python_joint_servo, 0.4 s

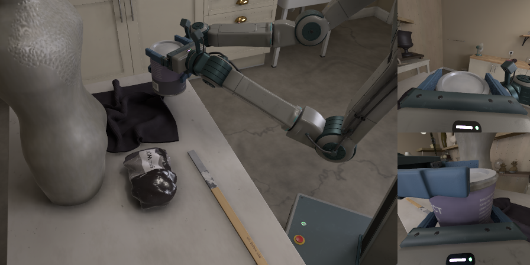R joints 43 -18 39 68 -70 87, 721 179 149, 9 98 -18, 100 -9 0, 106. L joints 14 -1 98 -137 30 -40, 732 166 234, 94 -34 -1, -34 -94 0, 104. Torso joints 916. Camera 247 1005 756, 30 -68 -67, -91 -41 1
right.servo_j([0.756, -0.310, 0.688, 1.195, -1.229, 1.517])
right.gripper.move(0.106)
left.servo_j([0.249, -0.011, 1.705, -2.389, 0.520, -0.698])
left.gripper.move(0.104)
torso.move(0.916)

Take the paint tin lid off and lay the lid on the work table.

right.servo_j([0.755, -0.308, 0.674, 1.200, -1.226, 1.506])
right.gripper.move(0.088)
left.servo_j([0.266, -0.012, 1.751, -2.446, 0.560, -0.618])
left.gripper.move(0.088)
